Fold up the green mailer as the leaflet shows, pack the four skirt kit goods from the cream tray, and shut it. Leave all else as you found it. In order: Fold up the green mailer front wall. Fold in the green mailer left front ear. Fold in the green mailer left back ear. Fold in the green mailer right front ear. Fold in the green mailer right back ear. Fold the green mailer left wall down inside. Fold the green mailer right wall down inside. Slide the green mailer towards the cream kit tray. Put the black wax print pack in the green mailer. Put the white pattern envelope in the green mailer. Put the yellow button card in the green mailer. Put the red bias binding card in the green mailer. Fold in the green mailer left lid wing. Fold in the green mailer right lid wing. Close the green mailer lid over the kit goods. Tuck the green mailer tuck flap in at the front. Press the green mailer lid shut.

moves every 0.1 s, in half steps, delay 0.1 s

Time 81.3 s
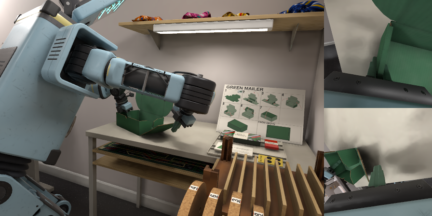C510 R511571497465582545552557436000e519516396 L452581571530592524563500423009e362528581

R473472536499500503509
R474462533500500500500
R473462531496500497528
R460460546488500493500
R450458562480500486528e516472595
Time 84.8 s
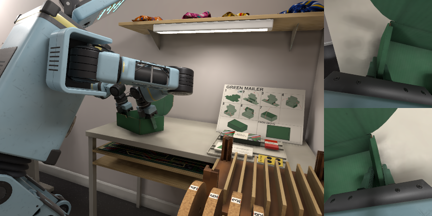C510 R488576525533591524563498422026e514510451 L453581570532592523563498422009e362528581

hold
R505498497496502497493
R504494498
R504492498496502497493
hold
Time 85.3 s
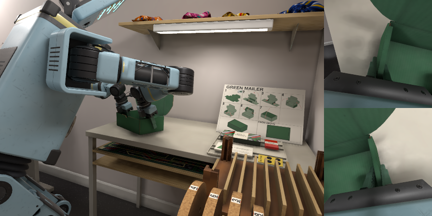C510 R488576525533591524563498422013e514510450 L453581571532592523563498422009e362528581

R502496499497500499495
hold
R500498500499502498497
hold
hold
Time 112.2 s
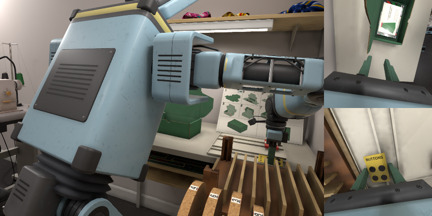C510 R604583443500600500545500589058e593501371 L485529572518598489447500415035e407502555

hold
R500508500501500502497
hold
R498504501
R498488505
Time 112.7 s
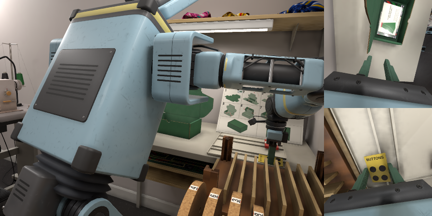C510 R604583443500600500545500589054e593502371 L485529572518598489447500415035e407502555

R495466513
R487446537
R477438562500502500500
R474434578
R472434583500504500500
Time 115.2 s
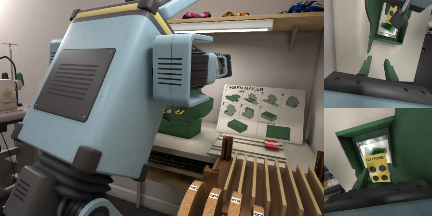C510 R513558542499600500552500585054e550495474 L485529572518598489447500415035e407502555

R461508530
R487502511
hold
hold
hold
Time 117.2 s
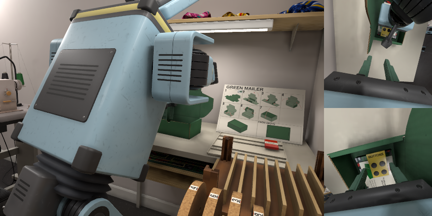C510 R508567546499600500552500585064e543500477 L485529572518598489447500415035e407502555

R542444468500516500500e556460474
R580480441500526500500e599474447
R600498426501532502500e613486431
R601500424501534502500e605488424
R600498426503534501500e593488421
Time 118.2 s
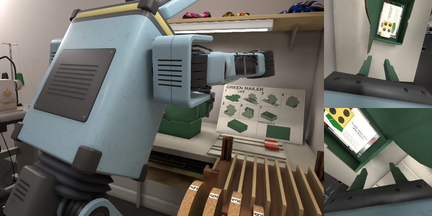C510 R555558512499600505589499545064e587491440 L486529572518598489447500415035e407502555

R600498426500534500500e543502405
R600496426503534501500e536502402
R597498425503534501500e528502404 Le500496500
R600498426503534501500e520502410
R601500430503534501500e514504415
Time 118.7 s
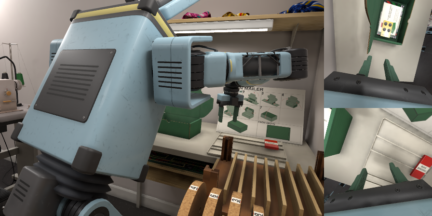C510 R582557493500600507599499515064e596492414 L486529572518598489447500415035e407502555

R603506438500536500500e508508427
R609514459502540499500e504510454
R615524481503544501500e502516486
R618532495503546501500e501518511
R614538504503546501500e499520525
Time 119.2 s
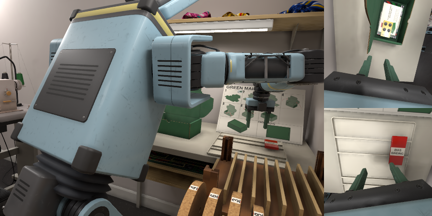C510 R612562484502600508597500477064e598495404 L485529572518598489447500415035e407502555

R590548507504538498500e499520534
R565554506502528499500
R534536506502514499500
hold
R501500502
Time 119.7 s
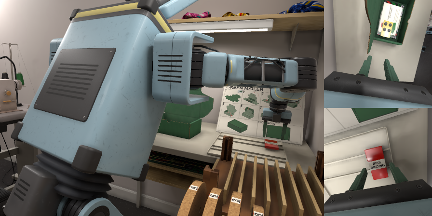C510 R627572486504599509590501456064e597500410 L486530572518598489447500415035e407502555

hold
R500504500
R500524504499500498500
R500544509
R499546507
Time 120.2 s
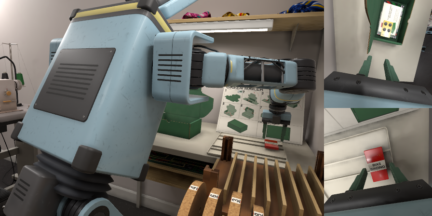C510 R627577486505599509590500456064e597502412 L485529572518598489447500415035e407502555

R499534503502500499497
R500516500
R500506500500500500497
hold
R498500501500500500497
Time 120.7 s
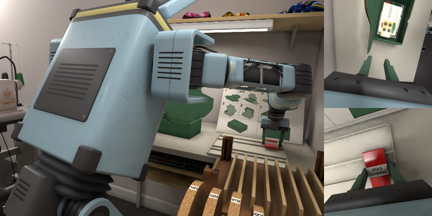C510 R627581487505599510590500456058e596504413 L485529572518598489447500415035e407502555

R500498500
R502498499500500500497
hold
R498496501
R492480502
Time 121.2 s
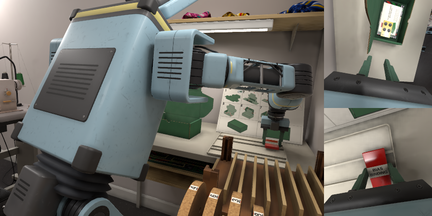C510 R627581487505599510590500456055e596504413 L486529572518598489447500415035e407502555

R482458500
R454444498500502500500
R424440500500504500500e505464469
R406440499500504500500e503460474
R401440502498504501500e500466482
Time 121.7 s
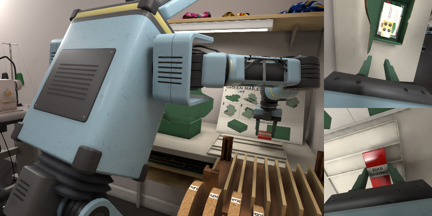C510 R612567486506599510589499455055e598496406 L485530572518598489447500415035e407502555

R396450520498504501500
R390468539498504501500
R390482557500504500500
R391492569e486486580
R392498575499502503500
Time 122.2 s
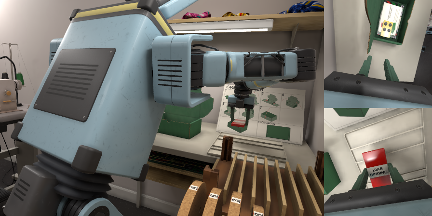C510 R583559497506599509588499452055e596492417 L486529572518598489447500415035e407502555

R395498576499504503500
R394498575500504500500e465498597
R392498575e456492600
R394498575500502500500e448492597
R392496575503504501500
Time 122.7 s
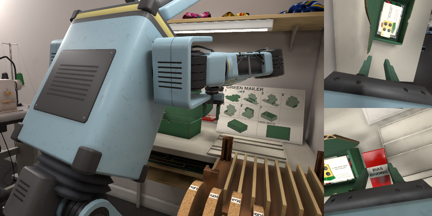C510 R554558517506599509586499449055e584490443 L486529572518598489447500415035e407502555

R399502570
R407504568500502500500
R415508562e430504575
R427512551
R458506532
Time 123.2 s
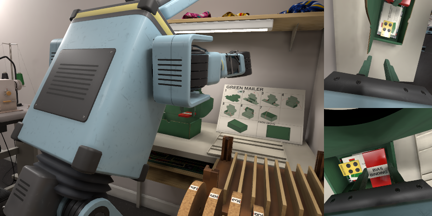C510 R529560533506599508585499447055e566492464 L485530572518598489447500415035e407502555

hold
hold
R502500499
hold
hold
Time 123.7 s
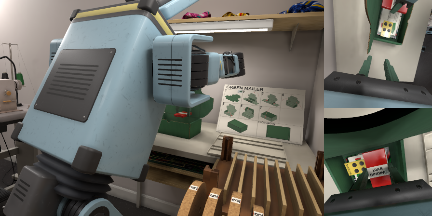C510 R527560535506599509585499447055e565493465 L486529572518598489447500415035e407502555

R500524496
R501548493
R502558495
R501552497
R499542498
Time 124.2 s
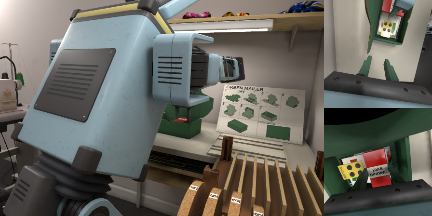C510 R528571534506599508585500447055e565499465 L486529572518598489447500415035e407502555

R500530500502500499510
R500518500
hold
hold
R501496502
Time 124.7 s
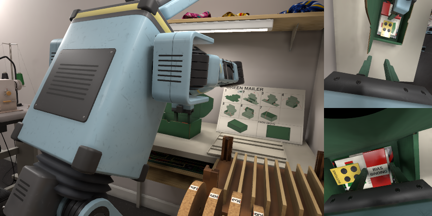C510 R528575533506599509585500447065e565501465 L485529572518598489447500415035e407502555

R500478500
R498454501e502470499
R498430501e503456496
R501418497498496501497e505452493
R513428485500476500500
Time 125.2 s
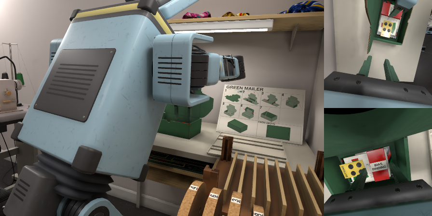C510 R528562534506599509586500448062e566493464 L485529572518598489447500415035e407502555

R524448472501454497497
R530458465503444496500
R532460464503444496497
R531458467503444496500e539476452
R532458471501444497497
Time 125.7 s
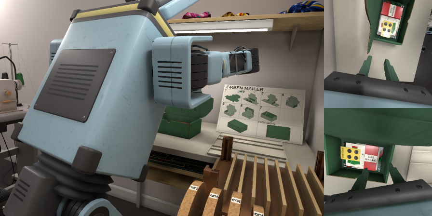C510 R535549525503599515600498494056e576487453 L486529572518598489447500415035e407502555

R534460479502444499500
R538462486503442501497
R542464495501444502500
R546464504501444502497 L503500501
R548466512502442504500e509496487 L512498507
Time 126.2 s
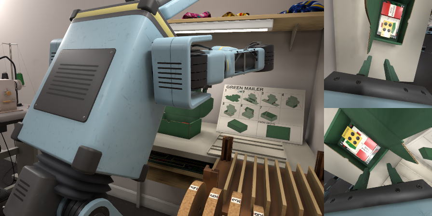C510 R546538523495599516590498544047e583486444 L486529572518598489447500415035e407502555

R552466515500442504497 L526498512
R553466516500442504500 L534498515
R553470521502444504497 L534498515
R548486530502456504500 L529506514498500501500
R540500536501472502497 L523510511
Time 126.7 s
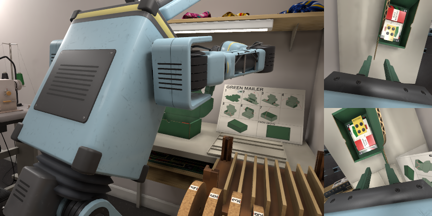C510 R560531528483598511558500582041e582486447 L493529575517598488447499415035e416501555

R524506526500486500500 L512510507
L504504503
L500500500
hold
R500504500500500500491 L502504499500500500493
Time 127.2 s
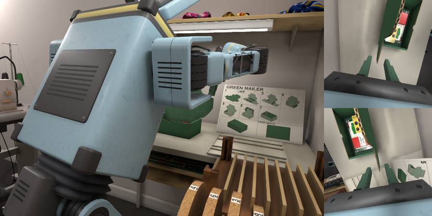C510 R563532532483598510553500585038e580487450 L495531576517598488447499415035e418501554

R496520504 L504520496502498499500e496502500
R493536508501500502486 L507536492502498499484
R491544509 L509544491500498500500
R492544506500500500485 L507546492500498500485
R495526503 L506526495500500500500
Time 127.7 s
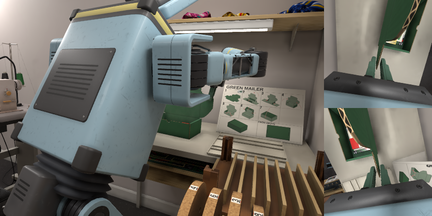C510 R561540533482598510552501585003e579492451 L497539575518598489448500414003e417505554

hold
hold
R499512503500504500500 L502512499501496502500
R493512495502524499500e512496488 L497512490500476500500
R485512487504544498500e521490470 L493512481502456499500
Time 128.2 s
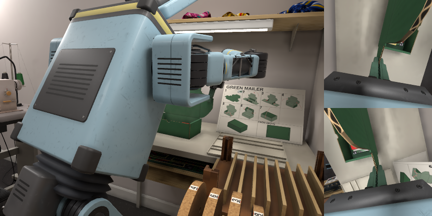C510 R561540532483598512558500581002e580491449 L496539574519598491455501411002e416505554

R480512483504556498500 L492512475504446498500
R480512486504558498500 L494514474504444498500
R478514486503558501500 L496514473502442499500
R477514489503556501500 L498514474501444497500e487502500
R474514493503558501500 L502514472501444497500
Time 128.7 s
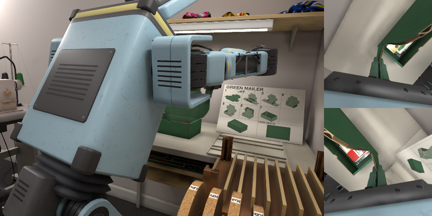C510 R555540527494597524591496542002e585488442 L495539567524597505504505400002e408507554

R473514495503558501500e496484502 L505514473501444497500
R474514497501556502500 L507514474499444498500
R473514500502556504500 L507514474499446498500
R471514501504556503500 L509514473500446496500
R471516501505554502500 L511516472502446495500
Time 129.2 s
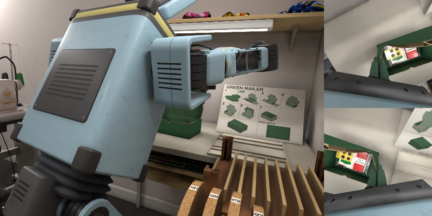C510 R549541526507595530599496490002e584485443 L496540560523595519554504416002e409508554

R471518501509552500500 L511518472505448491500
R470522499515552499500 L511520472509450487500
R469526495521548497500e486498520 L509526469514454482500e514516497
R470530493525542492500 L506530468518460478500
R474534488526526489500 L499534471522474478500
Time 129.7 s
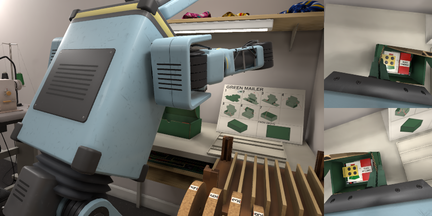C510 R542544524526587542584501446002e581484447 L497543553525587541586499449002e412512554

R482536486524508486500 L496534478524490481500
R486536485522500482500 L493536481524500486500
R488534486521496483500 L494534483523504489514
R491526491510496488500 L496524488513504494500
hold
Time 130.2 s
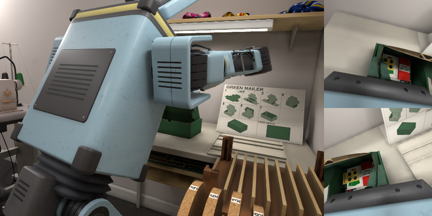C510 R538550520538570561583504444002e581490448 L496550548536571561588497452016e409520552

hold
L499500498
L492486488
L484472477
L481464471e507480505
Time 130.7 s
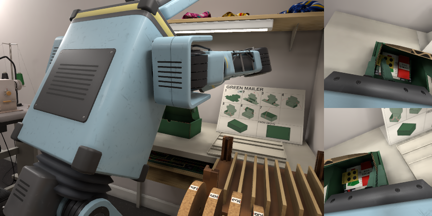C510 R538550520538570561583504444002e581489448 L494547545536572560587497452016e409519552

L478466478499504503500
L458476510488520517500
L439490543477538531497
L457504557478552533500
L488512557483560529497
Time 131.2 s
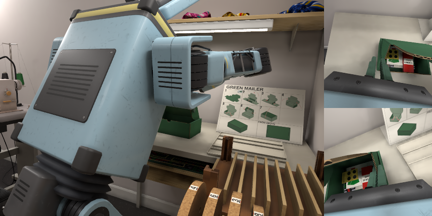C510 R538550520538570561583504444002e581490448 L483542550535584542573504431013e393510552

L516520555487562524500
R502510499e496496504 L527522554491564522500
R500518496504502496500e496506506 L528524553493566521500
R498528492514502488500e490518516 L528524553495564521496
R497532490517500485500e489528519 L530524552494564519500
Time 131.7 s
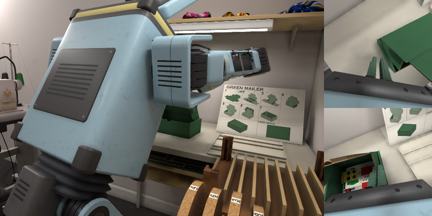C510 R537552519541564565583504444002e580491450 L489548564533593514522507403002e395509552

R497532490515498486500 L533526548494566519495
R499522494507498492500 L547528541495566518500
L563540529496566515500e603500501
L585548509498558510500
L598550492500548504500
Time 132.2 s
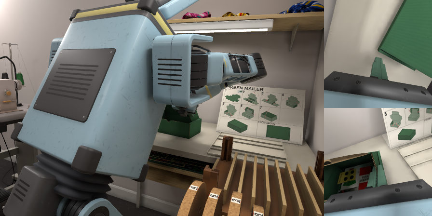C510 R537556518544554572584503446002e579495452 L503557574521598493463501407000e419510554

L600554468500534504500
L595548453501520502500
L584542445
R502508499495502503514 L570540448502502499500
L546538457e536512482
